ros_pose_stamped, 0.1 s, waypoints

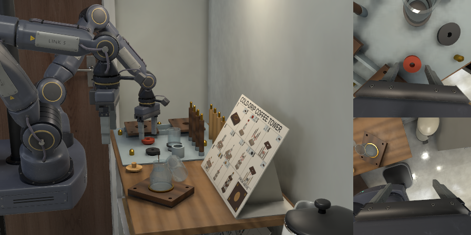R 241 -334 293, 0 0 -100, -20 -98 0, 110. L 434 360 50, 0 0 -100, -72 -69 0, 70. Base. Camera 172 -1631 712, 18 94 -28, 98 -19 -1
right_pose: {position: {x: 0.2413, y: -0.3344, z: 0.2933}, orientation: {x: -0.995, y: 0.102, z: 0.001, w: 0.001}}
right_gripper: {position: 0.1100}
left_pose: {position: {x: 0.4336, y: 0.3605, z: 0.0503}, orientation: {x: 0.919, y: -0.394, z: 0.001, w: 0.002}}
left_gripper: {position: 0.0697}
base: {forward: 0.0000, left: 0.0000, turn_left: 0.000}

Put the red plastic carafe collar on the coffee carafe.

right_pose: {position: {x: 0.2423, y: -0.3347, z: 0.2928}, orientation: {x: -0.995, y: 0.102, z: 0.001, w: 0.001}}
left_pose: {position: {x: 0.4341, y: 0.3599, z: 0.0313}, orientation: {x: 0.919, y: -0.394, z: 0.000, w: 0.003}}
base: {forward: 0.0003, left: -0.0009, turn_left: 0.000}
